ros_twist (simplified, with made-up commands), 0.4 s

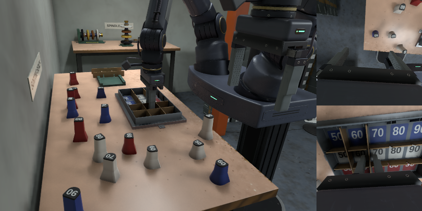R 386 -19 27, 0 0 -100, 0 -100 0, 21. L 341 400 228, 0 0 -100, 0 -100 0, 110. Base. Camera 644 700 364, -34 -85 -41, -93 35 5

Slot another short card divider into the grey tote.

right_twist: {linear: {x: 0.000, y: -0.001, z: 0.019}, angular: {x: 0.00, y: 0.00, z: 0.00}}
right_gripper: {position: 0.022}
left_twist: {linear: {x: 0.000, y: 0.000, z: 0.000}, angular: {x: 0.00, y: 0.00, z: 0.00}}
left_gripper: {position: 0.110}
cmd_vel: {linear: {x: 0.000, y: 0.000}, angular: {z: 0.000}}
